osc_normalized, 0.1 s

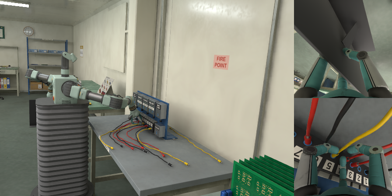R 617 -217 42, 44 1 -90, -11 99 -5, 24, tips 0 -20 132, 18 10 132, -18 10 133. L -65 678 51, -2 25 -97, 3 -97 -25, 0, tips 0 7 146, 5 -6 146, -4 -6 145. Base. Camera -180 -2113 650, 40 90 -18, 91 -40 6

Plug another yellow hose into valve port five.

[-0.035, -0.003, 0.054, 0.003, 0.015, 0.000, 0.59, 0.000, -0.024, 0.006, 0.008, 0.002, 0.001, -0.013, 0.006, 0.000, 0.005, -0.002, 0.001, 0.000, 0.000, 0.000, 0.19, 0.000, 0.000, 0.000, 0.000, 0.000, 0.000, 0.000, 0.000, 0.000, 0.000, 0.000, 0.000]
